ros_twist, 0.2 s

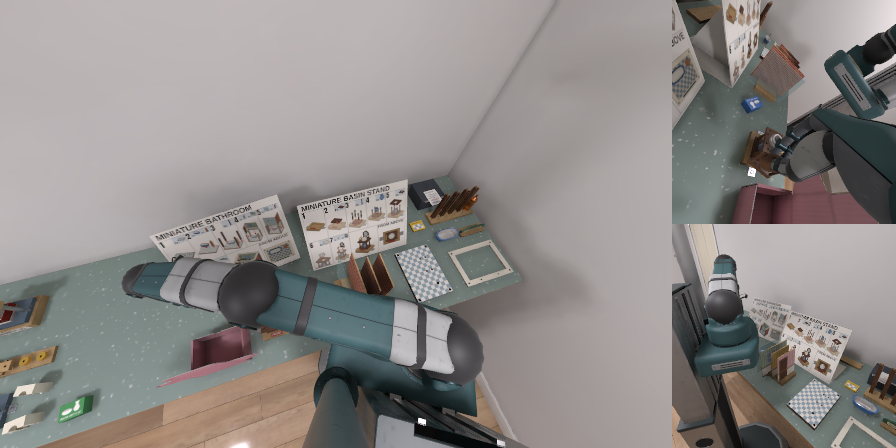R 64 529 191, -10 -3 -99, 14 -99 2, 0, tips 15 38 124, 25 53 125, 6 54 125. Base. Head 12 60. Camera 6 188 903, 49 11 -86, 22 -98 0

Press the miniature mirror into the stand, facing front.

twist: {linear: {x: 0.000, y: 0.000, z: 0.000}, angular: {x: 0.00, y: 0.00, z: 0.00}}
gripper: {position: 0.000}
thumb: {thumb_x: 0.000, thumb_y: 0.000, thumb_z: 0.000}
index: {index_x: 0.000, index_y: 0.000, index_z: 0.000}
middle: {middle_x: 0.000, middle_y: 0.000, middle_z: 0.000}
cmd_vel: {linear: {x: -0.065, y: 0.001}, angular: {z: -0.13}}
head: {pan: 0.00, tilt: 0.00}
